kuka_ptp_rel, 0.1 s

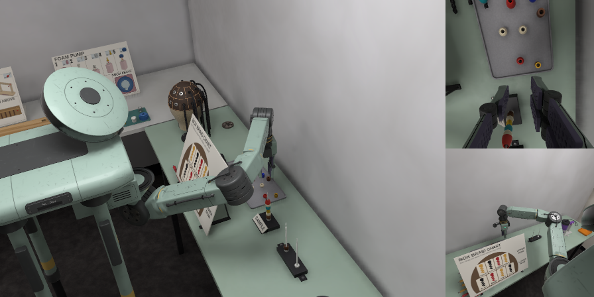R joints 43 110 -85 98 -69 92 -24, 722 74 931, -1 -1 -100, 98 -17 -1, 29. Torso joints 608. Base. Camera 117 -1300 2096, 25 78 -57, 93 -36 -9

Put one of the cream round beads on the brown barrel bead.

PTP_REL {A1 -2.62, A2 -0.95, A3 -1.63, A4 -0.73, A5 -1.13, A6 -1.22, A7 1.42}
